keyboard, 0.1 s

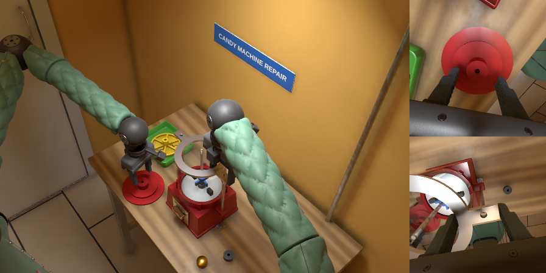R 52 847 667, 0 100 0, 63 0 -77, 63. L -206 1045 811, 0 100 0, -58 0 -82, 58. Base. Camera 1121, 0 73 69, 100 -1 0

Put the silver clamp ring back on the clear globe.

R> f2 x12
